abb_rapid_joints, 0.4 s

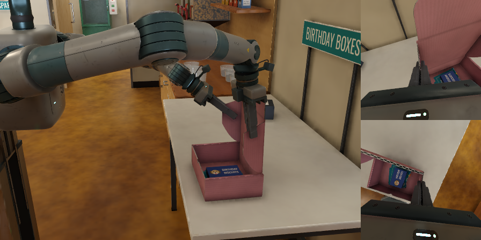R joints 108 25 -117 80 104 -68 36, 744 -163 1035, 15 3 -99, 24 -97 1, 2. L joints 76 35 -88 112 27 -68 74, 748 98 1001, 78 -17 -60, -21 -98 0, 3. Torso joints 743. Base. Camera 431 -1154 1474, 8 93 -36, 100 -9 -1
T_ROB_R: MoveAbsJ [108.2,25.0,-116.9,79.5,104.3,-67.9,35.7], vmax, fine, tool0;
T_ROB_R: g_MoveTo 2.1;
T_ROB_L: MoveAbsJ [76.4,35.4,-87.8,111.5,26.8,-68.5,74.5], vmax, fine, tool0;
T_ROB_L: g_MoveTo 2.5;
Set_torso [743.0];
Set_base [0.0,0.0,0.0];

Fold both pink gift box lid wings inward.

T_ROB_R: MoveAbsJ [112.4,26.9,-122.4,96.7,88.7,-59.0,70.6], vmax, fine, tool0;
T_ROB_R: g_MoveTo 3.2;
T_ROB_L: MoveAbsJ [71.3,28.3,-90.3,114.5,8.0,-88.7,91.5], vmax, fine, tool0;
T_ROB_L: g_MoveTo 4.3;
